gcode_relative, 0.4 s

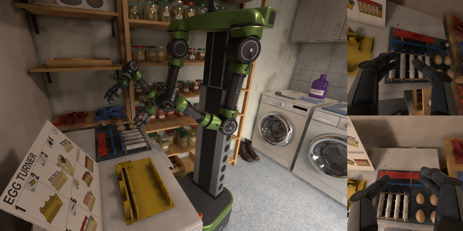R 530 -301 1109, 69 -12 -71, -17 -99 0, 65, tips 0 -42 145, 12 40 147, -12 40 147. L 476 -102 1022, 56 -40 -72, -34 -91 24, 31, tips 0 24 145, 12 -24 147, -12 -24 147. Base. Camera 879 626 1388, -63 -68 -37, -74 67 2

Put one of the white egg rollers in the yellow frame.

T1 G91 G1 X0.3 Y-0.2 Z-0.2 A0.0 B0.0 C0.0 S65.3
T2 G91 G1 X-3.5 Y16.0 Z-24.5 A0.0 B0.0 C1.1 S31.0
